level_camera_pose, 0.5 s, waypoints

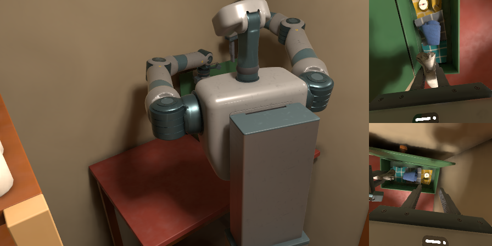R 244 593 1684, 5 99 12, 86 -10 51, 59. L 38 786 1563, -8 99 10, 51 12 -85, 28. Base. Camera 980, -4 50 86, 100 7 0
R561648671505599512586490551059 L509697641492599510551512415028 B500500500

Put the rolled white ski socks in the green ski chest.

L508722645488598512550517415027
